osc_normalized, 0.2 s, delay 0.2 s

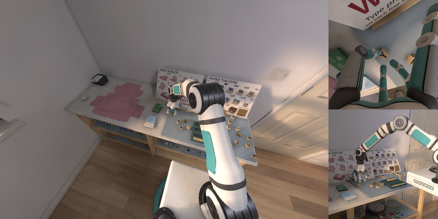R 599 318 58, 0 0 -100, -99 -13 0, 36, tips 0 -26 146, 113 -37 129, 15 21 147, -15 21 147, -112 -36 130. Base. Camera 15 212 827, 59 19 -78, 30 -95 0

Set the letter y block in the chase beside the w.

[0.006, 0.006, -0.059, 0.005, 0.004, 0.016, 0.67, 0.000, 0.028, -0.002, 0.000, 0.000, 0.000, -0.020, -0.023, 0.000, 0.016, -0.025, 0.000, 0.000, 0.000, 0.000, 0.000, 0.000, 0.000]
